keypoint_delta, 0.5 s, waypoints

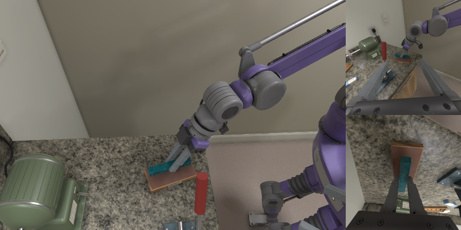R 12 607 354, -46 87 -16, 33 0 -94, 18. L 244 390 148, -65 36 67, 73 5 69, 80. Camera 666, 2 75 66, 100 -2 0

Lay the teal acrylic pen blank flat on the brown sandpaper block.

R503508500508500479497500513 L499500500500500500501500500
